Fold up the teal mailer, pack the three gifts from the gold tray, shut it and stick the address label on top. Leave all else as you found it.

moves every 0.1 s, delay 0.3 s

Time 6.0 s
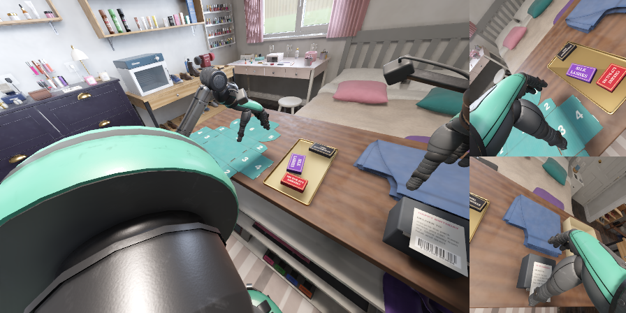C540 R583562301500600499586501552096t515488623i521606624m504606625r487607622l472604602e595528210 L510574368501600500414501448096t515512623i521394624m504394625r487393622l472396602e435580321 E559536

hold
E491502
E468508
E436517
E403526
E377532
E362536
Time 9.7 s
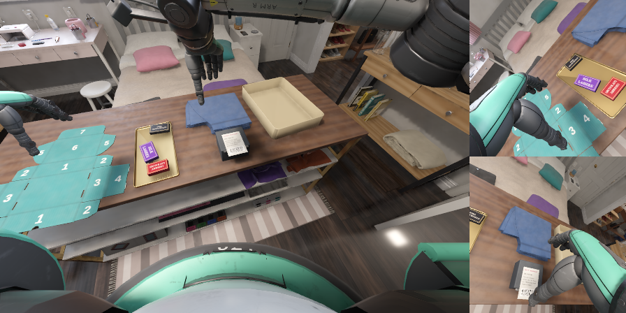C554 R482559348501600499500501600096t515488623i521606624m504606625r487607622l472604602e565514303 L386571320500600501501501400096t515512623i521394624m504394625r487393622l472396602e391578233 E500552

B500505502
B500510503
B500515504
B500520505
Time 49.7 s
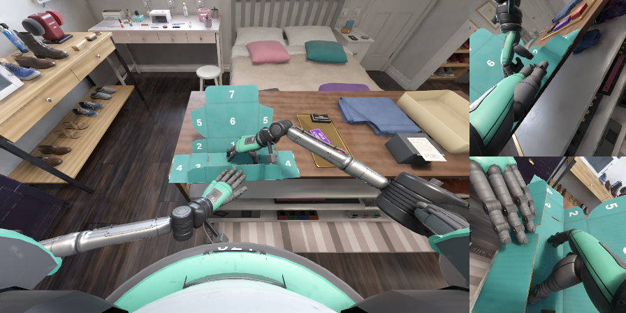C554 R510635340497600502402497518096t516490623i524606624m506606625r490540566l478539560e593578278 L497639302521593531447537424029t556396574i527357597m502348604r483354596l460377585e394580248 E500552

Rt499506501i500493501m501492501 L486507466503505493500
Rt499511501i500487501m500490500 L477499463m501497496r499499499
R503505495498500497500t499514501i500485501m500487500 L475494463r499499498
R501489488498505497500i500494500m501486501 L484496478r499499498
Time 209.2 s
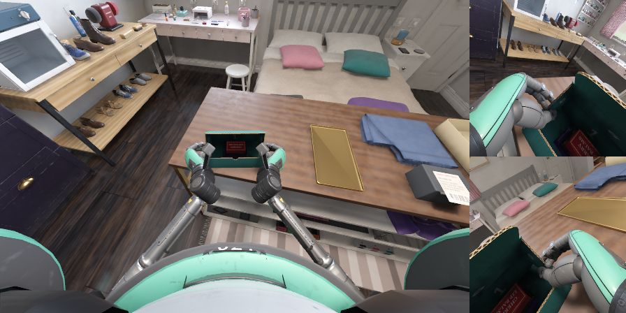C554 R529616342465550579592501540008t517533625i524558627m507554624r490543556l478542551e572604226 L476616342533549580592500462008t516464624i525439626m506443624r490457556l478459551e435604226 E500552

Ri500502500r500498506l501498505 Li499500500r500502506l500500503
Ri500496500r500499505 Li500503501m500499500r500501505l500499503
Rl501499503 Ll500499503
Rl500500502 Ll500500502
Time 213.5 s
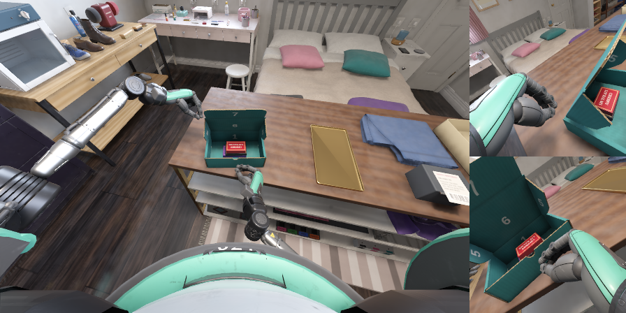C554 R505626324439539569575501566000t515542624i524552625m506551625r490541561l479541555e577601217 L468598370540592496437524426000t515458624i524450625m506449625r490459560l479460554e405569279 E500552

L508499505504518504500
L508498505504518504500
L508498504505517504500
L511498504505517504500
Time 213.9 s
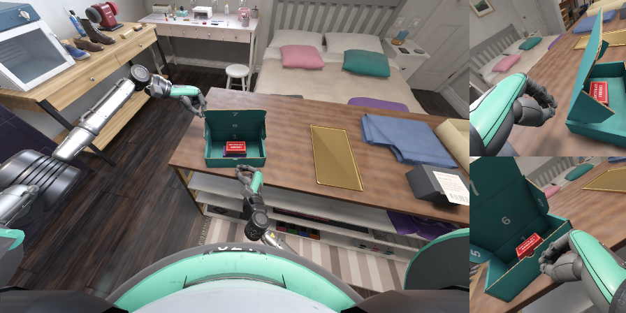C554 R505626324439539569575501566000t515542624i524552625m506551625r490541561l479541555e577601217 L470598372533594493421524444000t515458624i524450625m506449625r490459560l479460554e410567285 E500552

L522498504506513505500
L535498504507509505500
L545499501509506505500
L548498498509503505500e513500504
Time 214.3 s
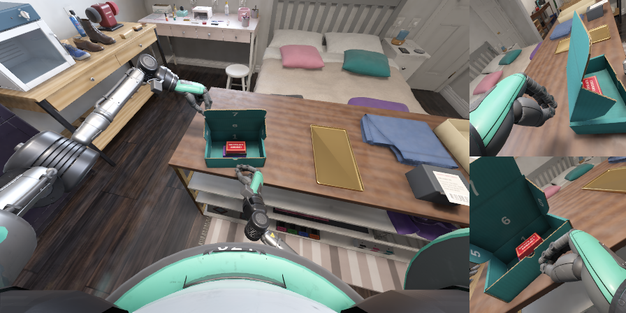C554 R505626324439539569575501566000t515542624i524552625m506551625r490541561l479541555e577601217 L474598374526596492408522468000t515458624i524450625m506449625r490459560l479460554e420563293 E500552

L532499498506501503500e507500502
L512499500
L501500500
hold
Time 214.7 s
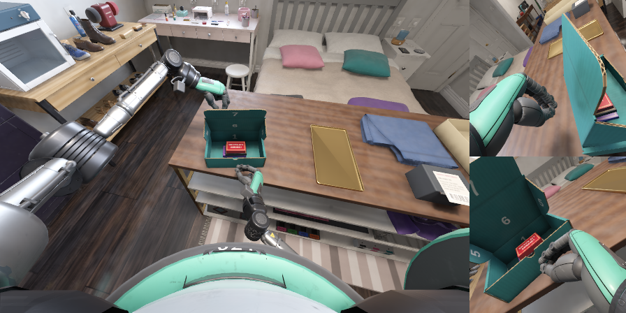C554 R505626324439538569575501566000t515542624i524552625m506551625r490541561l479541555e577601217 L493597374517599502403517481000t515458624i524450625m506449625r490459560l479460554e428562296 E500552

hold
Re506500507
Re513500515
R501500502e512499517 L501500499
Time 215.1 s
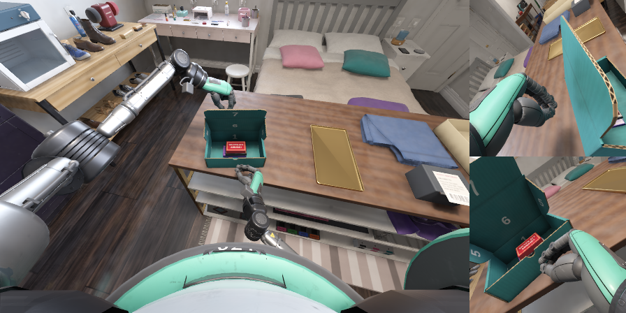C554 R505626324439539569575501566000t515542624i524552625m506551625r490541561l479541555e577601217 L494597374517598503403517481000t515458624i524450625m506449625r490459560l479460554e428562296 E500552

R500501508e501501510 L507500494
R498501513 L514501487
R498501514 L517502482
R499500511 L516500482
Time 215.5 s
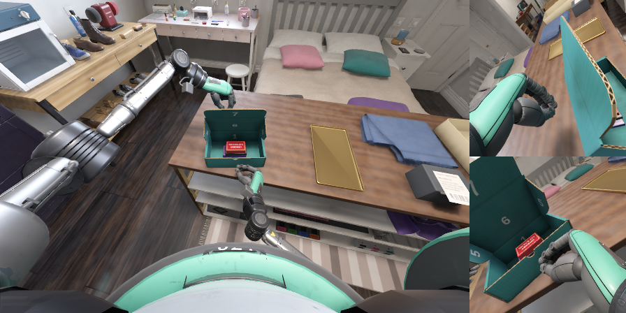C554 R505626325439538569575501566000t515542624i524552625m506551625r490541561l479541555e580601223 L494597374517598503403517481000t515458624i524450625m506449625r490459560l479460554e427562296 E500552

R500500506 L511500479
L505501475
L501506473
L500511473
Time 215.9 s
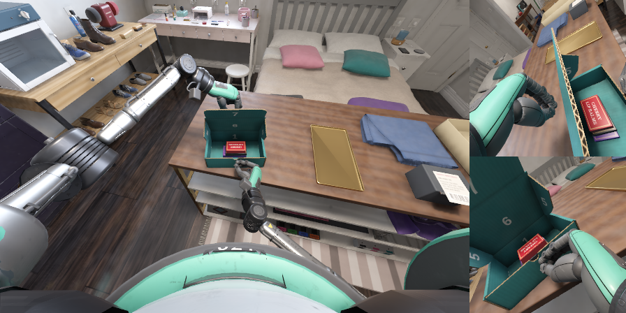C554 R504626330439538569575501566000t515542624i524551625m506551625r490541561l479541555e578602225 L501597366517598503403517481000t515458624i524450625m506449625r490459560l479460554e425566293 E500552

L500517473
L501521474e485509485
L501524478
L501524482
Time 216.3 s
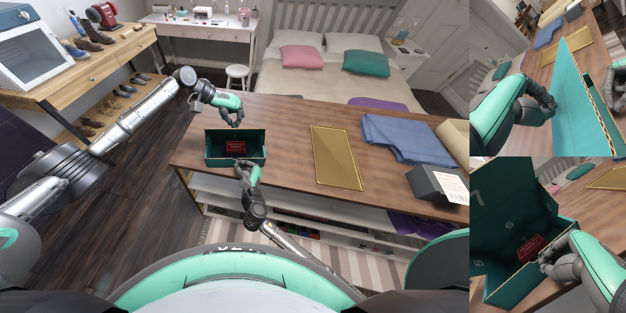C554 R504626330439539569575501566000t515542624i523550625m506551625r490541561l479541555e578602225 L501600355517598504403517481000t515458624i524450625m506449625r490459560l479460554e417571287 E500552

L501524486
L500521490t501495498i499503499m500502499r500500501l500500501
L501512495t502489496i498506498m500505498r500499500l500501500
L501506498t503485494i497508497m499507496r500499498l500500498
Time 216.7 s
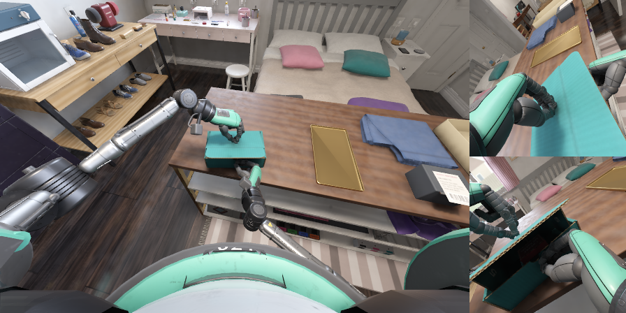C554 R504626330439538569575501566000t515542624i524551625m506551625r490541561l479541555e578602225 L502610346517598503403517481000t514458624i524450625m506448625r490459560l479460554e414575281 E500552

R501499501500501500500
L501501501r500499497
L501491506r500499498l500499498
R501498498 L501480513r500499498
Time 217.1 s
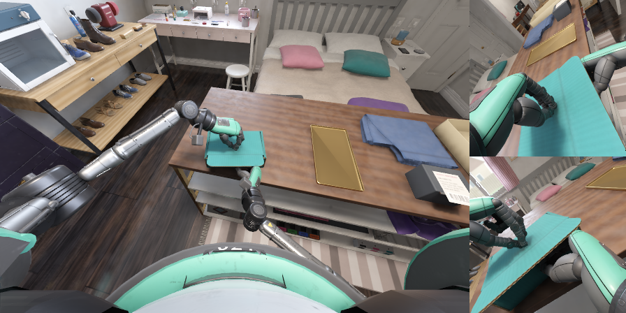C554 R505626330439538569575501566000t515542624i524551625m506551625r490541561l479541555e578602225 L502614344517598503403517481000t513456623i523451625m506448625r490458559l478460554e413576280 E500552

R502494483 L501476521t503489496i499506498m500505498r500499498
R503489468 L500477526t503488495i499507497m500506497l500499499
R504482463e515491477 L500479530t503487495
R504475466499499499500 L500482534i498507497
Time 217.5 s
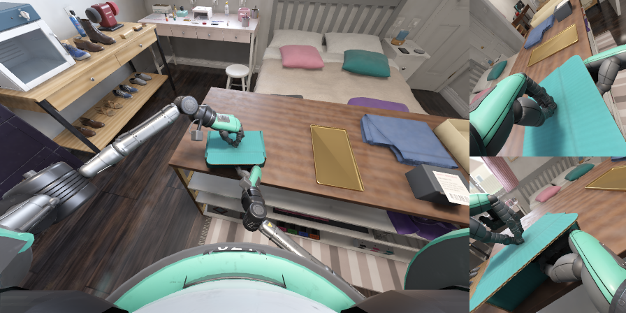C554 R505625329439538570576501565000t515542624i524551625m506551625r490541561l479541555e579602223 L502609347517598503403517481000t513456623i523451625m505449624r490457557l478459551e415573284 E500552

R503464479496500497500 L500495539
R502454492494500495500 L501509542
R501452501493501496500e488506505 L500518542501501500500t502491497i498505498m500505498r500499499l500500499
R500457505494503498500e480509511 L499522538502501500500t502499500i499501500m501501500r500499498l500499499
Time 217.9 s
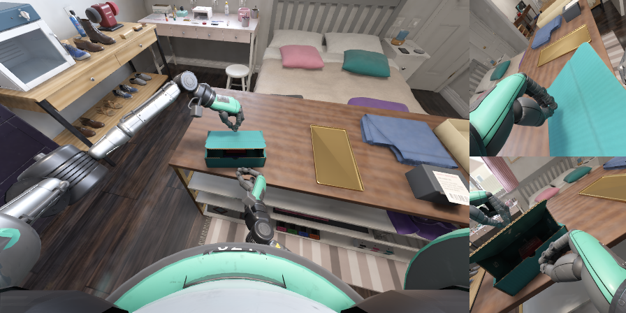C554 R507616314440540569575501566000t515542624i524551625m506551625r490541561l479541555e584598214 L501601361517598503403518481000t514455623i524452625m506449624r490457556l478458551e424568292 E500552

R499468506494507503500e471511510 L499528526506500501500t502501500i499500500m501500500r500500501l501501501
R499478507495511508500e469510512 L499533513510500502500m500501500r500502503l501501503
R498484509493512510500e471509519 L497538506512500503500t501498499i500501499r500502504l501502504
R498485511491511510500e472508526 L498535505512499502500t501497499r500501503
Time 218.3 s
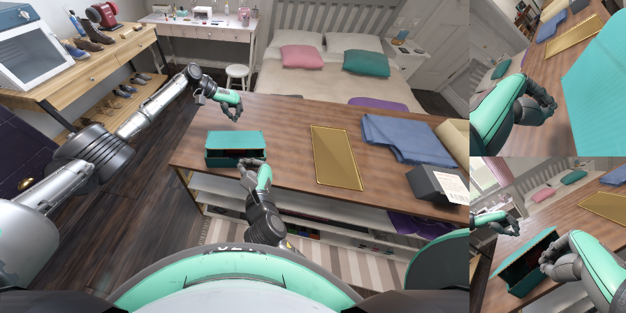C554 R507599314443549566577503564000t515542624i524551625m506551625r490541561l479541555e579600216 L501607376518598503403518482000t514456623i524451625m506448625r490456555l477458550e437563297 E500552

R499485512489509510500e473506529 L499523503508499501500r500501502
R500487511488506510500e476504528 Lt502497499m500501499l501500501
R500491506492503506500e486501518
Re495500507 Lr500500501
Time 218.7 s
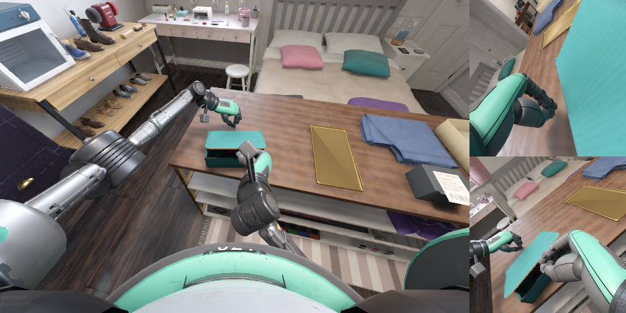C554 R507590319448550570585523547000t515542624i524551625m506551625r490541561l479541555e563605227 L500624381514597519403517484000t514459624i523453625m506448625r490458559l478459554e439569295 E500552

hold
Lt501498499
R500501501501499501500 Li501498501
R500510502503496503500e521499497
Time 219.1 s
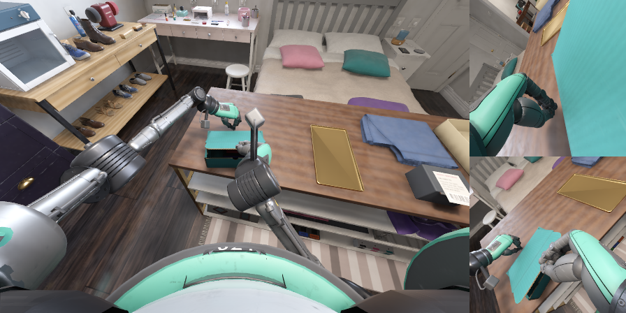C554 R506587321447553567585533541000t515542624i524551625m506551625r490541561l479541555e559605232 L500624381514597521403517484000t514459624i523453625m506449625r490459560l479459554e439569295 E500552

R499518503505493505500e534497492
R499519504504492505500 L501500500i500499500
R499514505503492505500
R497509507
